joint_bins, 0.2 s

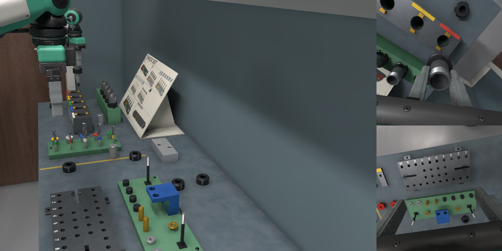R joints 127 77 -109 115 -75 102 -141, 460 -423 334, 0 0 -100, 0 100 0, 110. L joints 108 67 -110 86 -83 86 -139, 602 516 218, 1 0 -100, -40 92 0, 31. Torso joints 700. Base. Camera 436 -1146 568, 39 84 -38, 91 -40 6

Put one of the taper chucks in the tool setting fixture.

128 128 128 128 128 128 128 255 123 136 127 139 124 122 132 0 128 128 128 128
